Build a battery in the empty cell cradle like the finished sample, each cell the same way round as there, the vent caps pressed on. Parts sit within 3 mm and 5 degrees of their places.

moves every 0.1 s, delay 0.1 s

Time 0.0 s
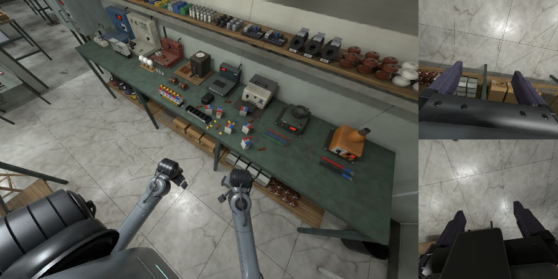C560 R527685283500600500580500440094e533651196 L456696297500600500420500560094e413648217

hold
B505500496
B517500486
B532500472
B545501461
B552502455
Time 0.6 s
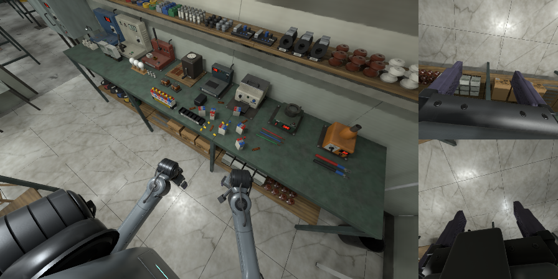C560 R530685283500600500579500439094e536650196 L459695298500600500421500561094e416647219

B554502454
B550501457
B540501465
B526501477
B511501490
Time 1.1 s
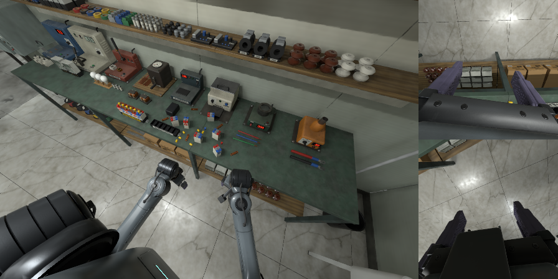C560 R528682289500600500578500438094e530647200 L457692304500600500422500562094e411644224

B508503492
B519507482
B535512468
B546516458
B551517454
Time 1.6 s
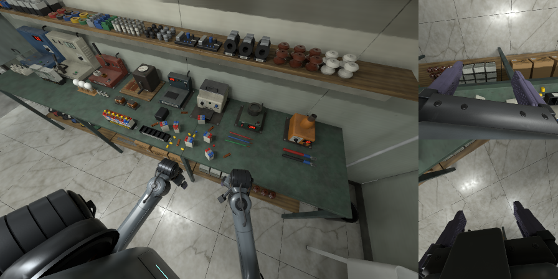C560 R533688286500600500579500438094e536654197 L462699301500600500421500562094e416650219

B550517455
B543515461
B532511471
B517506484
hold
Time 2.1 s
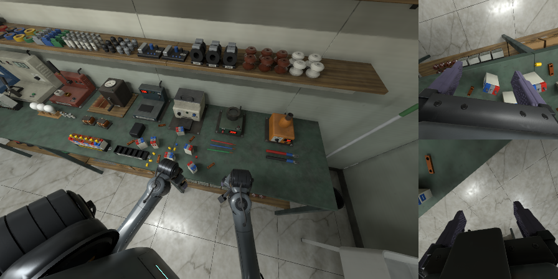C560 R530686280500600500579500439094e534652191 L459697295500600500421500561094e414648214

hold
hold
hold
hold
hold
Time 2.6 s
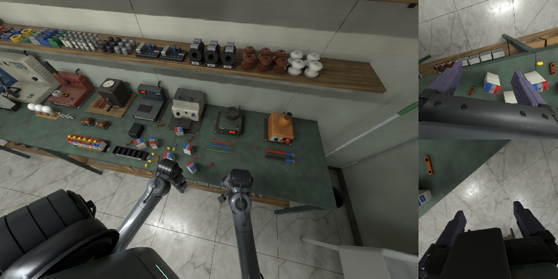C560 R527685284500600500579500439094e532651196 L456696299500600500421500561094e412647220

hold
Le496500503
Le491500506
L499500500500500500480e490500508
L499498508500505500500e499503509
L497496519500512500500
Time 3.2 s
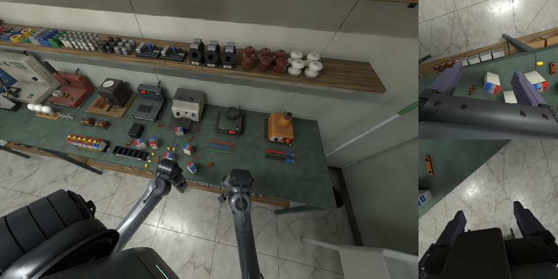C560 R528685284500600500579500439094e532651196 L456696299500600500421500561094e409647222

L495492533500520500500
L493490543500526500500
L492489548500529500500
L492488549500531500500
L492488549501531501500
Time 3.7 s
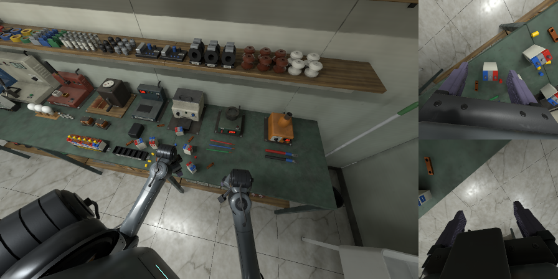C560 R528685284500600500579500439094e532651196 L454692315500600500446501584074e422652234

L492488549501531501500
L492489549500530500500
L492489549500530500500
L492488549501531500500
L492488549501531500500
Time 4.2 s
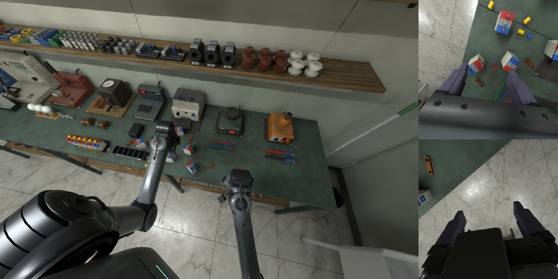C560 R528685284500600500579500439094e532651196 L450685345500600499508501600074e434653259

L492489549501530500500
L492489549501530500500
L492488549501530500500
L492488549501530501500
R500500492 L491488549501530501500
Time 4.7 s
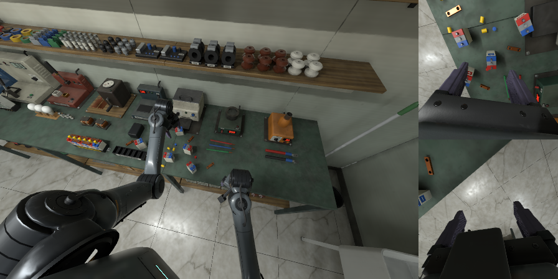C560 R528685284500600500579500439094e532651196 L445679372500600500562500578074e439645285

R500500480 L492488548500530500500
R501500467 L493490547500530500500
R501500457 L493491548501530500500
R500501459 L493497539501524500500
R500501468 L495505527501516500500
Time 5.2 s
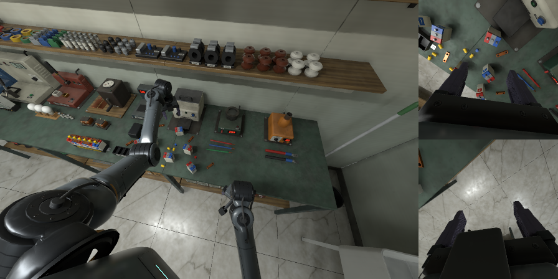C560 R528685271500600500579500439094e534653184 L442673399500600499595501531074e435626311

R501500481 L498508515501509499500
hold
L500501501
hold
hold
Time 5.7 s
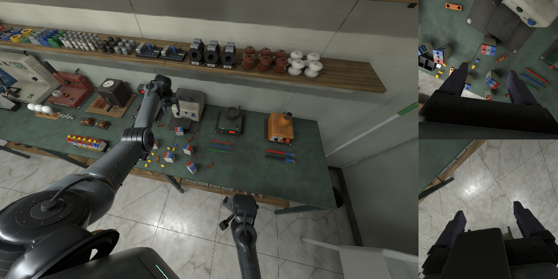C560 R528685262500600500579500439094e535654175 L440675407500600500599500515074e432616319

hold
R499501500 L500501500
R499504500e500504500 L500504500e501505499
R500510500e500510500 L500510500e501511499
R501516499e500517500 L500516500e501517500
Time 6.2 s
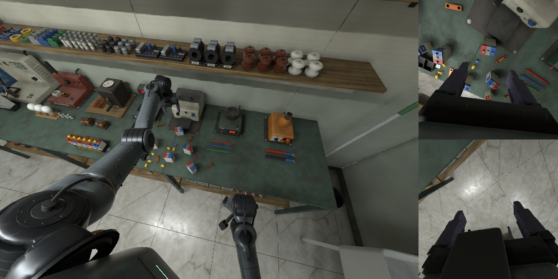C560 R528686262500600500579500439094e535654175 L440676407500600500599500515074e432617318

R500521500e500520500 L500521500e500520500
R500525500e499521499 L500525500e499520500
R500524500e499520499 L499525500e499520500
R500521500e500520499 L499521500e500520500
R500520500e500520500 L500520500e500520500
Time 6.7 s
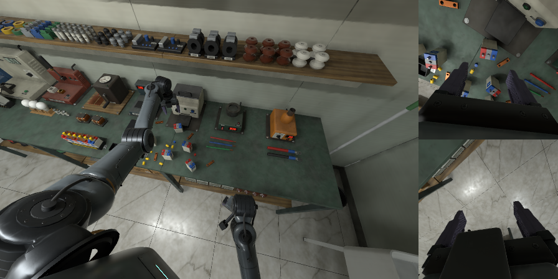C560 R527685263500600500580500440094e535651176 L437675407500600500599500516074e430614318

R500520500e500520500 L501520500e500520500
R500520500e500520500 L500520500e500520500
R500519500e501520500 L500519500e500520500
R500519500e501520500 L500519500e500520500
R500519500e500520500 L500519500e500520500
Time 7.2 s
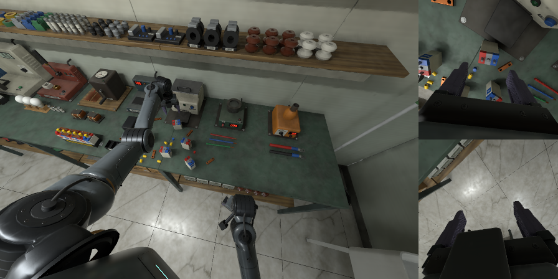C559 R530687263500600500580500439094e537653176 L441677407500600500599500516074e433616318

R500521500e500520500 L500521500e500520500
R500521500e500520500 L500521500e500520500
R500519500e500520500 L500519500e500520500
R500519500e500520500 L500519500e500520500
R500518500e500520500 L500518500e501520500
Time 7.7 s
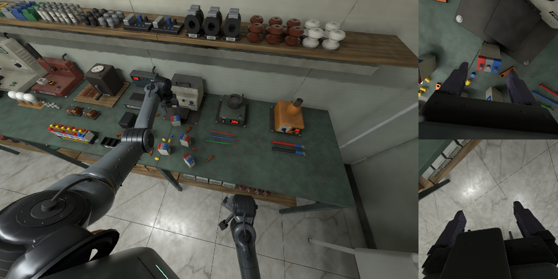C560 R529686256500600500579500439094e536652169 L441676401500600500599500515074e433615313

R500515500e501520501 L500515500e501520500
R500509500e501515502 L500509500e501515500
Le501507500
hold
hold
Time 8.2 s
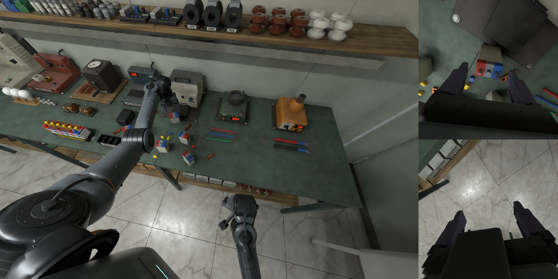C559 R529684263500600500580500440094e537653177 L439674407500600500599500517074e432616318

hold
hold
L501504499507501502500
L502507498514501503500
L503513495514500503500
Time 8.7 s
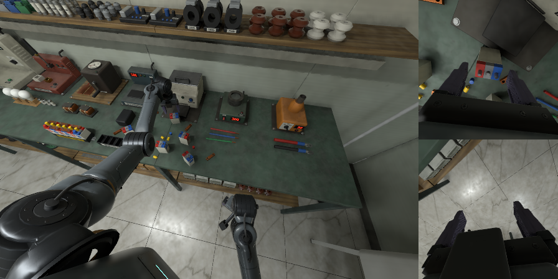C559 R529684264500600500580500440094e537653177 L439674407499600505599500516074e432619316

L502515497511500502500
L501516500506501501500
L500517500
L499517500
L499516500
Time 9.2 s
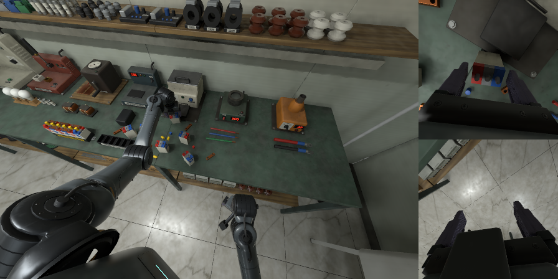C559 R529684263500600500580500440094e537653177 L440683406496598521599501515074e429630307

L500510500
hold
hold
L500500500501500500460
L500500500501500500460
L500500499500500500460
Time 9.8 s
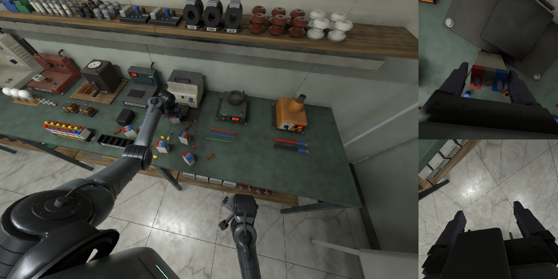C559 R529684263500600500580500440094e537653177 L440687406496598521599501515074e428630307

hold
hold
L500500500500500500460
L500500500500500500490
L500500500500500499490
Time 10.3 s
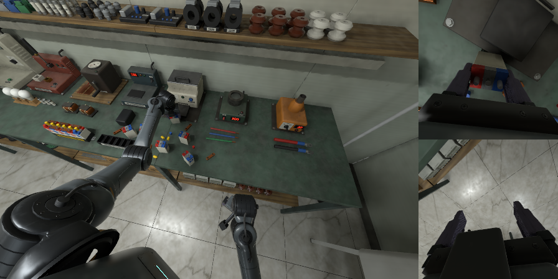C559 R529684263500600500580500440094e537653177 L440687406496598521599501515060e428630306

L500498500500500500490
L500488500
L498475500500499500500
L487466498500496498500
L474463494499492498500
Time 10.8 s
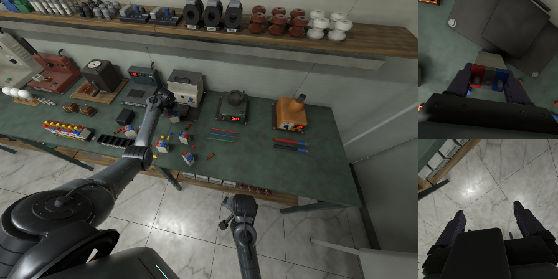C559 R529684263500600500580500440094e537653177 L439682405496598521599501516060e428630307

L462467489498489498500
L457472487498487497500
L454475486498486497500
L453476485498486498500
L452477485498486498500
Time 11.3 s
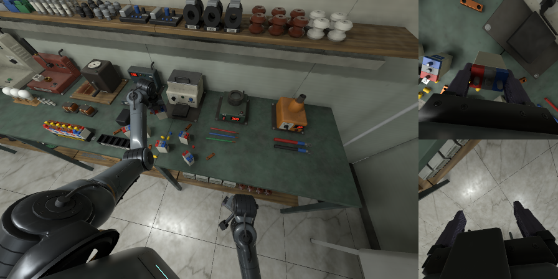C559 R529684263500600500580500440094e537653177 L420665399497598517593496536060e429632305

L451479485498486498500
L450484485498485498500
L448490485498485498500
L448495484498485498500e477499497
L448498484498484498500
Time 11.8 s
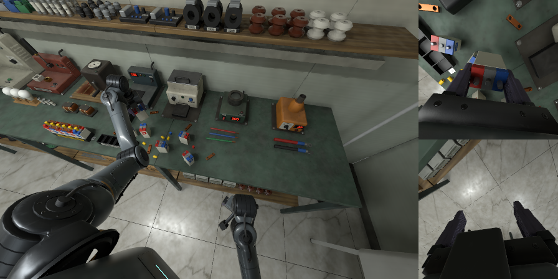C559 R529684263500600500580500440094e537653177 L396657391498599513582494558060e422631305

L448499484498484499500
L448499484497485499500
L449499484497485499500
L449500484498485499500
L449504484498485499500
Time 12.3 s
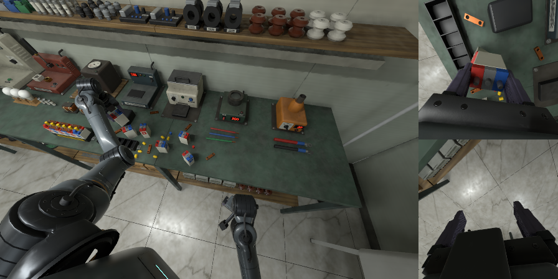C559 R529684263500600500580500440094e537653177 L365657381499600507559495581060e408628304

L450509484498485499500
L452515485498485499500
L454519486498486500500
L456522487498487500500
L460523488498488500500
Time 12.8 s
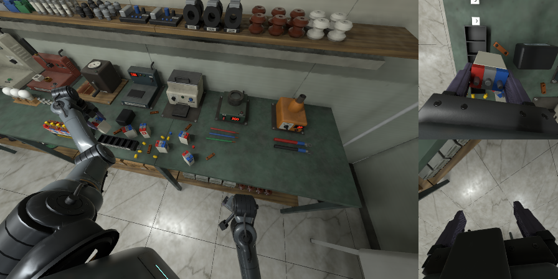C559 R529684263500600500580500440094e537653177 L338664372500600502534498594060e392621301

L470522491499491500500
L482519494499495501500
L492511497
L498503500500500500500
hold
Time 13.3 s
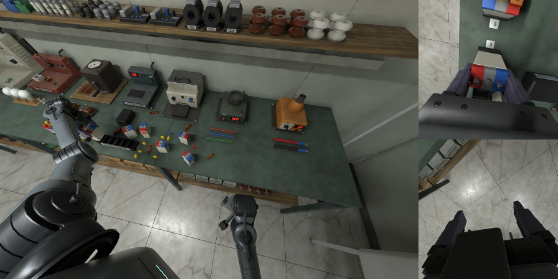C559 R529684263500600500580500440094e537653177 L324675368500600500520501598060e383614300

hold
hold
hold
L502503500
L504507499499500501500
L504508498
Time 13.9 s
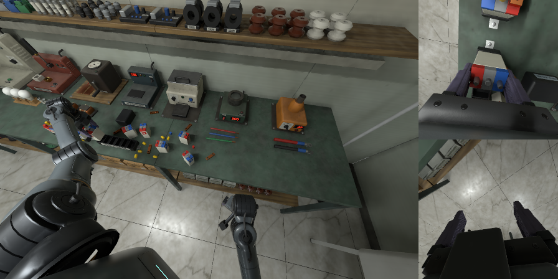C559 R529684263500600500580500440094e537653177 L324676368500600500520500598060e383614300

L501507500
L499509501
L499511500
L500514500
L500513500
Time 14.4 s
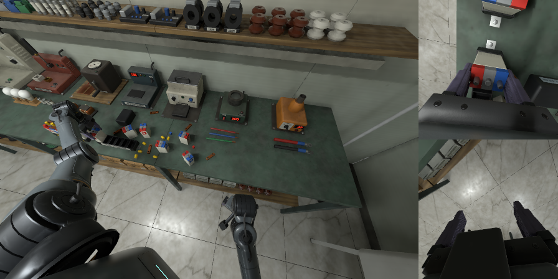C559 R529684263500600500580500440094e537653177 L325682367499600499520501598060e383615299

L500507501
hold
L499499500
hold
L500500500500500500510
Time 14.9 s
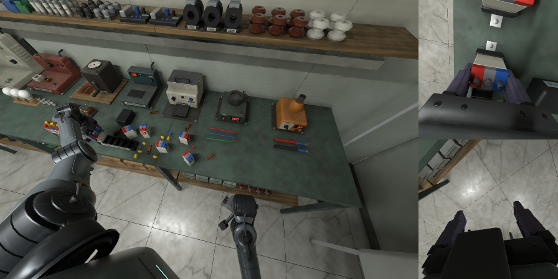C559 R529684263500600500580500440094e537653177 L325686367499600499520501598060e383613300

hold
hold
hold
hold
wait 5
R500495500e500495500 L500495500e502497500
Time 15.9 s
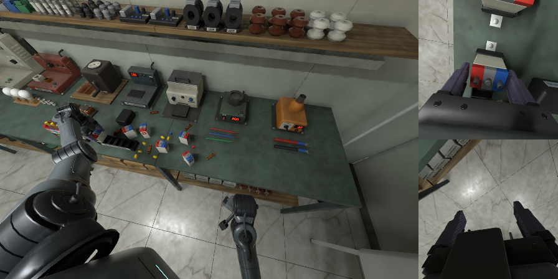C559 R529684263500600500580500440094e537653177 L325686367499600499520501598070e383613300

R500486500e500486500 L500487500e502488500
R500479501e500480500 L500479501e500481500
R500477500e500479501 L500477500e500480499
R500479500e500480500 L499478500e500481499
R500485500e499481499 L500484500e500480501
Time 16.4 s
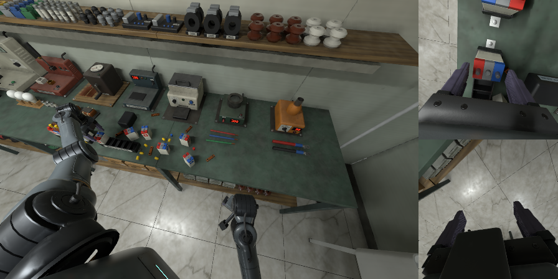C560 R531685261500600500580500440094e540654175 L328686365499600499520501598070e386615298

R500493500e499488499 Le500487501
hold
hold
L500499500
hold
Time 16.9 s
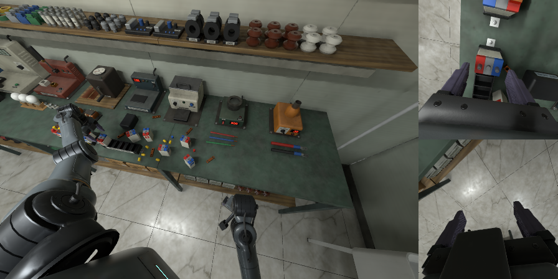C560 R529686260500600500580500439094e537654174 L326687365499600499521501598070e383615298

L500499500500499500500
L504493501500493500500
L509486502500486500504
L516487504501476500500
L521492505501467500500
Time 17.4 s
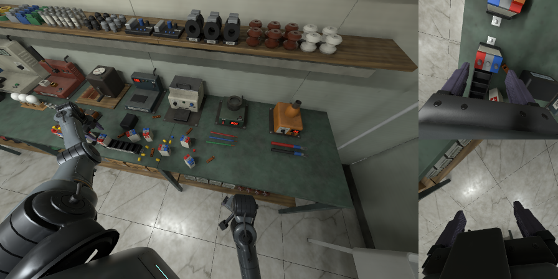C560 R529685261500600500580500439094e537654174 L328684366499600499510501600070e386618297

L524497506500463500500
L525499507500462500500
L525500507500462500500
L524501506500462500500
L524501506500462500500
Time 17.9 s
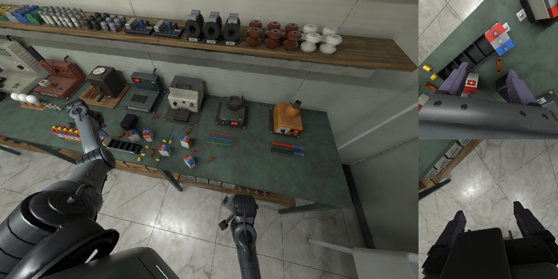C560 R529685261500600500580500439094e537654174 L340682369499600500444500583074e395626297

L524500507500463500500
L525501507500463499500
L524501507500462499500
L524501506500462500500
L524501506500462500500
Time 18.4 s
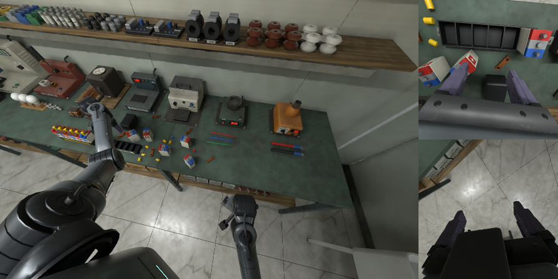C560 R529685260500600500580500439094e537654174 L354682373500600500403500524074e402628299

L524503506500462500500
L524504507500464500500e512495511
L519508505500471500500
L513510504500480499500
L507508501500489499500
